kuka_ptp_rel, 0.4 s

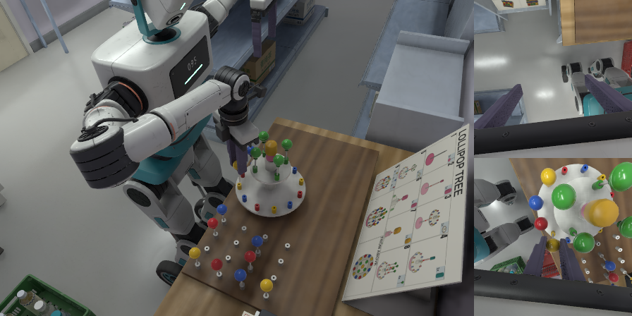R joints 123 44 -106 125 -66 83 19, 342 -154 158, 0 1 -100, 84 -54 -1, 26. L joints 138 76 -93 132 129 -113 64, 250 299 259, 0 0 -100, 0 -100 0, 128. Torso joints 356. Base. Camera 612 -690 823, -31 61 -73, 92 40 -6

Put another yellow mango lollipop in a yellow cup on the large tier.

R: PTP_REL {A1 -0.20, A2 0.75, A3 -0.33, A4 0.66, A5 -0.57, A6 -0.18, A7 0.16}
R: GRIP(20.1)
